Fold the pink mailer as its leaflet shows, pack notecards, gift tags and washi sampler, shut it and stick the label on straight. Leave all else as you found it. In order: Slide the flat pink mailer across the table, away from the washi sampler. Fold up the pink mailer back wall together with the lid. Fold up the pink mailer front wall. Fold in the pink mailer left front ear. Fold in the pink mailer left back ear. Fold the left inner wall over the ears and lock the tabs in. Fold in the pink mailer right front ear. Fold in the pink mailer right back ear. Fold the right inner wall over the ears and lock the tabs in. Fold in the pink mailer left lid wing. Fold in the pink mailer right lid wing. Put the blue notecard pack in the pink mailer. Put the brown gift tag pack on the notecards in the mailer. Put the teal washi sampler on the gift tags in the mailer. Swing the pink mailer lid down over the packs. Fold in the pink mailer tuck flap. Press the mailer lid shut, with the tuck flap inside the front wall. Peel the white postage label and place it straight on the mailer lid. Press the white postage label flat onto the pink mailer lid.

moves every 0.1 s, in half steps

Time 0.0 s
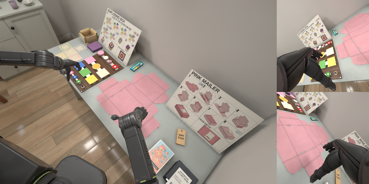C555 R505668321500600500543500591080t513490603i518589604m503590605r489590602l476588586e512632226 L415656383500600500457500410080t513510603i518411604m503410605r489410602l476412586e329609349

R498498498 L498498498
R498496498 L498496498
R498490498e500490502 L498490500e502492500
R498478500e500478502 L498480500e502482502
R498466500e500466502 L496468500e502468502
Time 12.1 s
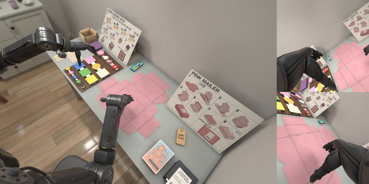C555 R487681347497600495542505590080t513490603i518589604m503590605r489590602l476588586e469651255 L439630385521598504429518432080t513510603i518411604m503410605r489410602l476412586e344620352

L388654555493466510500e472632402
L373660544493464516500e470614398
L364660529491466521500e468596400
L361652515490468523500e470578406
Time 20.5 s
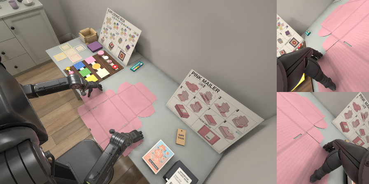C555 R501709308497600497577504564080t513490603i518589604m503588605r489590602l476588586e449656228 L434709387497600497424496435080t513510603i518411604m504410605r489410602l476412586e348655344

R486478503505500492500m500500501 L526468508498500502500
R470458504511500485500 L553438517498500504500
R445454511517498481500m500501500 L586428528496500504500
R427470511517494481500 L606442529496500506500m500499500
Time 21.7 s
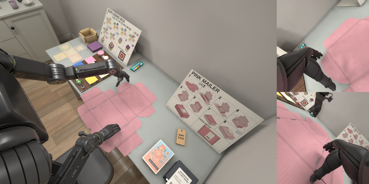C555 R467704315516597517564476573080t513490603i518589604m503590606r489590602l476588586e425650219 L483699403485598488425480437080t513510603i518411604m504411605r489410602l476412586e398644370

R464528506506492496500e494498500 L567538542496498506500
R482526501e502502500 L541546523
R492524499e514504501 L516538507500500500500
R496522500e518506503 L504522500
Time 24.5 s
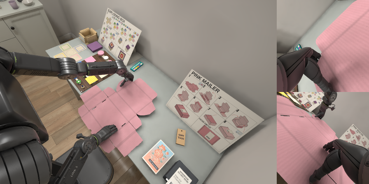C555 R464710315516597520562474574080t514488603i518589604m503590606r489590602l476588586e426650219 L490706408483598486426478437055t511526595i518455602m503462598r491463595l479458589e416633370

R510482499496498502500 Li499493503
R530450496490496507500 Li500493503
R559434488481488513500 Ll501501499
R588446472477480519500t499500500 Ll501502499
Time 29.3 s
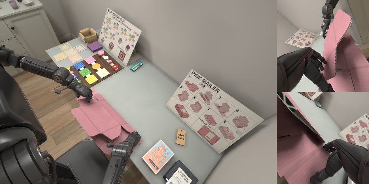C555 R499710303503600504549495587080t512488601i518589604m503590605r489590602l476588586e469643213 L431687359514599495406515531058t511526595i518448606m504462597r491464595l480459588e335627382

Rt502506502 L532430530499456490500i499505499
Rt505505502 L544432537499454492500
Rt504505502 L551438541498452494500i500500499
L563444548500452496500i500494499
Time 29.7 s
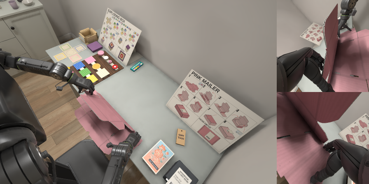C555 R499710303503600504549495587080t512488601i518589604m503590605r489590602l476588586e469643213 L437675365519598498402519506056t511526595i517451605m504462597r491464595l480459588e333629378

Rt503505501m497501501 L575450557500450496500i501492500
Rt505505501 L582460563500452498500i501492500
Rt504505501 L584474565500456502500i501498500m500501500
Rt501506502 L578488561500464504500i500502500
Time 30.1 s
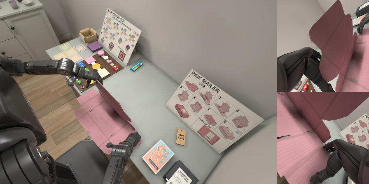C555 R499710303503600504549495587080t512488601i518589604m503590605r489590602l476588586e469643213 L449669375519598503404519481060t511526595i518443605m504462598r491464595l480459588e343640374

Rt504505502 L571498555500470506500i500504500
Rm497501502 L561504548500474506500
Rt501506502 L553510541500478506500i500502500
Rt505505502m498501502 L546512535500480506500
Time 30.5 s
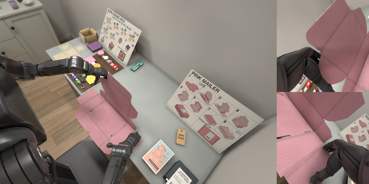C555 R499710303503600504549495587080t512488601i518589604m503590605r489590602l476588586e469643213 L458670383515599505407516467058t511526595i518447605m504463598r491464595l480459588e356645373

Rt504505501 L540514531500484506500
Rt504505502 L536514528500486506500
L534516528500486506500
Rt502506502m497501501 L516514535500488504500
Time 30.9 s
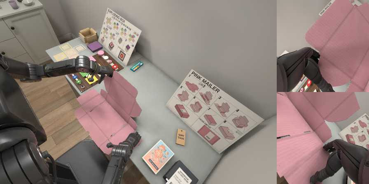C555 R499710303503600504549495587080t512488601i518589604m504590606r489590602l476588586e469643213 L464672388511599505410513459058t511526595i518447605m504463598r491464595l480459588e364647373

Rt500506501 L491512548
Rt504505501 L458504559500498500500
Rt503506502 L434498564500502500500
Rt502506502 L439494550500504498500
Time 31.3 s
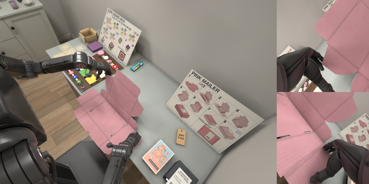C555 R499710303503600504549495587080t512488601i518589604m503590605r489590602l476588586e469643213 L456673397511599505410512458058t511526595i518447605m504463598r491464595l480459588e359644375

Rt501506502 L464496530
Rt504505502
hold
Rt501506502
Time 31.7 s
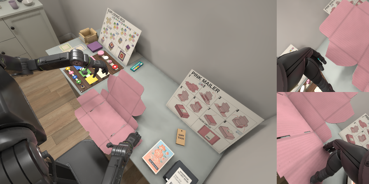C555 R499710303503600504549495587080t512488601i518589604m503590605r489590602l476588586e469643213 L452672399512599505410513459058t511526595i518447605m504463597r491464595l480459588e353642377

Rt505505502
Rt504505501
Rt503505502
L508502503
Rt501506502 L510504503
Rt504505501m498500501 L510504503
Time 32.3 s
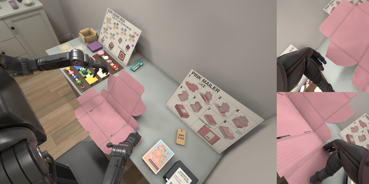C555 R499710303503600504549495587080t512488602i518589604m503590605r489590602l476588586e469643213 L453672399512599505410513459058t511526595i518447605m504463597r491464595l480459588e354642377

hold
Rt501506501
Rt504506502 L506502500
hold
Rt503505502
Rt502506502
Rt500506502 L511506509500498502500
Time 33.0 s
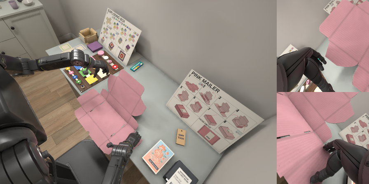C555 R499710303503600504549495587080t512488601i518589604m504590605r489590602l476588586e469643213 L453673399512599505410513459058t511526595i518447605m504463597r491464595l480459588e354642377

Rt504506502 L532520532498492506500
Rm497500502 L555530542497486508500
Rt503505502 L569526512
L570514470
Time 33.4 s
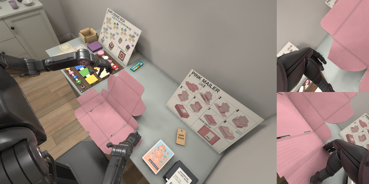C555 R499710303503600504549495587080t512488601i518589604m503590605r489590602l476588586e469643213 L460676404509600504412510454058t511526595i518447605m504463597r491464595l480459588e363644377

Rt501506502 L564502440
Rt504506502 L547492429502504498500
L511476427502514494500
Rt503506502 L471466426505524490500
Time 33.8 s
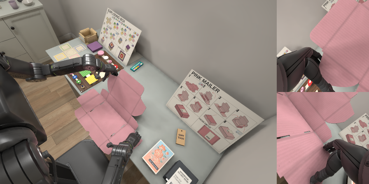C555 R499710303503600504549495587080t512487601i518589604m503590605r489590602l476588586e469643213 L467675393510599505411511455058t511526595i518447605m504463598r491464595l480459588e369647373

Rt500506502 L437464424505532486500
Rt504506502 L419470423503536486500
Rt503506502 L411484422501540490500
Rt501506502 L411500422500544494500m500499499
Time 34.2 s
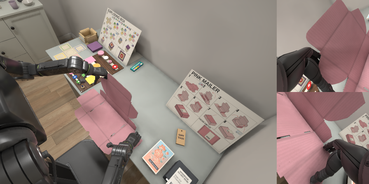C555 R499710303503600504549495587080t512488601i518589604m503590605r489590602l476588586e469643213 L455669381518598506406519473058t511526595i518447605m504463598r491464595l480459588e352644373

Rt504506502 L416518429500546498500
L422532435498548500500
Rt501506501 L432546442498548502500m500501500
Rt504505501 L443550452498544504500m500502500
